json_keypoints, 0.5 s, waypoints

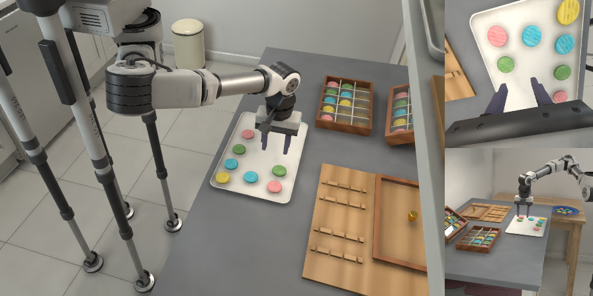R 641 -51 61, 0 0 -100, -100 -1 0, 49. Base. Camera 738 -783 758, -24 68 -69, 95 31 -2
{"arm": {"points": [640.5, -51.6, 181.2, 675.5, -51.1, 61.3, 606.5, -51.6, 61.0]}, "base": [0.0, 0.0, 0.000]}

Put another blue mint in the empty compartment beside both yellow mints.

{"arm": {"points": [597.1, -132.0, 165.9, 631.7, -131.7, 45.9, 562.7, -132.2, 45.9]}}
